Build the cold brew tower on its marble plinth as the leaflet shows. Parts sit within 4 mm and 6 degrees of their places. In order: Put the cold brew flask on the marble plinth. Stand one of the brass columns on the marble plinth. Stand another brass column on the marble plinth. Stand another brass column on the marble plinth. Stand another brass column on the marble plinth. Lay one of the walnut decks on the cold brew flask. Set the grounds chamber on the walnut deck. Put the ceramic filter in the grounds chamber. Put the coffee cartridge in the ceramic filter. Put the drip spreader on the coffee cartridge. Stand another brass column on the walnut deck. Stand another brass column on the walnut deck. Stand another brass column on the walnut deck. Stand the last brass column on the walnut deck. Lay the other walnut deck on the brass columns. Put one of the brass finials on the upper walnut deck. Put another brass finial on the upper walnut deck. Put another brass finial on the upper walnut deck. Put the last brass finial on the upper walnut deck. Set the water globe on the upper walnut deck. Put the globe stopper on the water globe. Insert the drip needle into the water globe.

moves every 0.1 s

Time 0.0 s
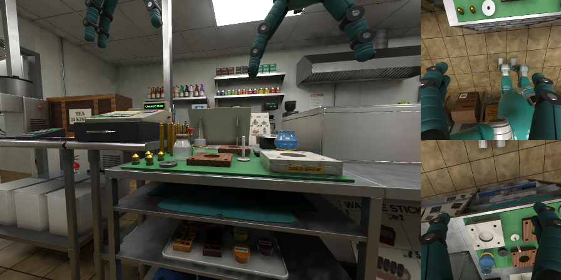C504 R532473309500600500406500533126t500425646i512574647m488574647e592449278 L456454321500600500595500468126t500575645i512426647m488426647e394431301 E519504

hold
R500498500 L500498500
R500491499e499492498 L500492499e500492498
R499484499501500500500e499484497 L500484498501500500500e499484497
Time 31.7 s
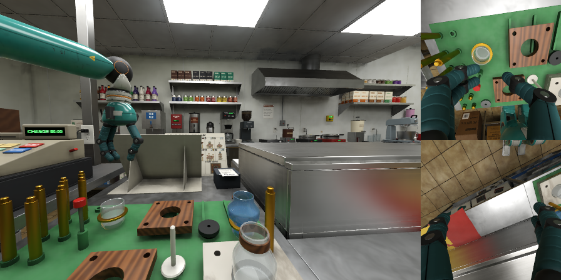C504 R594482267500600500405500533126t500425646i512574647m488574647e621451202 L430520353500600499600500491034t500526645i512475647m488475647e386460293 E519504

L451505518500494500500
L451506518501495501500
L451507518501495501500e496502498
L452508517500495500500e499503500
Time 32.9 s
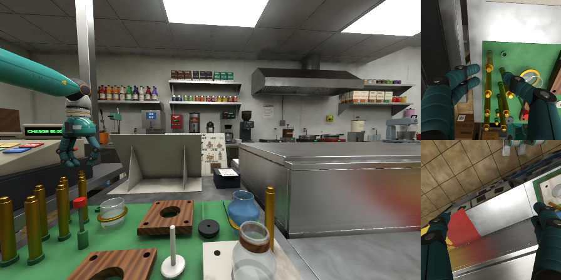C504 R594482267500600500405500533126t500425646i512574647m488574647e622450203 L389528367500600500600500507034t500526645i512475647m488475647e384465293 E519504

hold
L501505500
L501510500
L500517500
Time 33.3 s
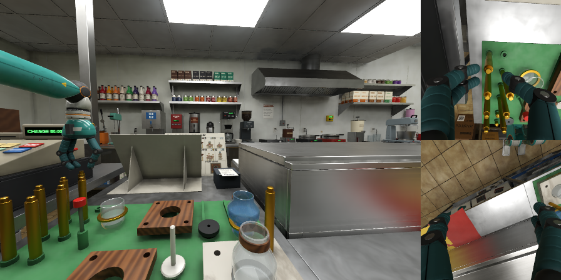C504 R594482267500600500405500533126t500425646i512574647m488574647e622450203 L389530367500600500600500507034t500526645i512475647m488475647e384466293 E519504

L500522500t500497500i500504500m500504500
L500520500t500489500i500512500m500512500
L500513500i500512500m500512500
L500506500t500495500i500501500m500504500
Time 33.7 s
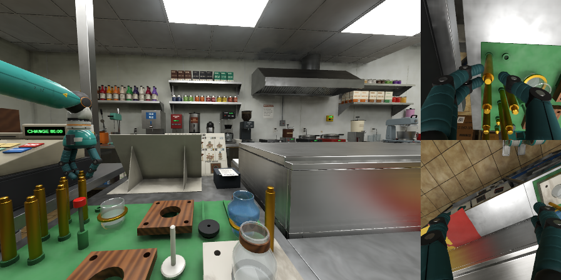C504 R594482267500600500405500533126t500425646i512574647m488574647e622450203 L389538367500600500600500507018t500518645i512484647m488483647e384469293 E519504

Lt500493498i500506498m500506498
Lt500498501i500503500m500503500
Lt500497499i500504499m500504499
Lt500490496i500509497m500509497
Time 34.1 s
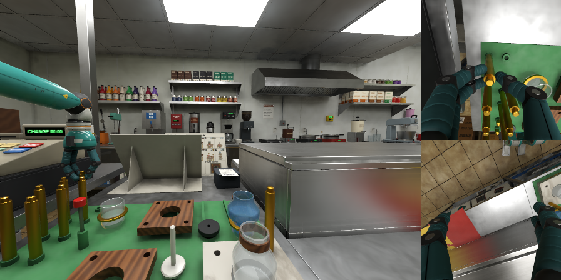C504 R594482267500600500405500533126t500425646i512574647m488574647e622450203 L389539367500600500600500507011t500515645i512486647m488487646e384470293 E519504

Lt500479489i500516493m500515493
Lt500477487i500519491m500517492
Lt500477487i500520491m500517492
Lt500478488
